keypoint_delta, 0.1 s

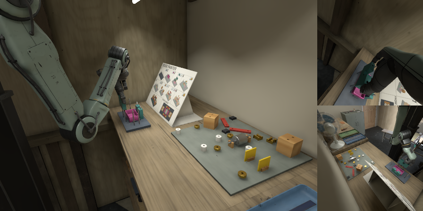R -219 302 915, 10 99 4, -38 0 93, 58, tips 19 3 149, 19 106 150, 8 54 76, -14 51 67. Base. Camera 1277, -2 37 93, 100 7 0

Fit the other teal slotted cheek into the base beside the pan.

R500504500494500514506500486t500525500i502476499m500499501r500500500 B500500500
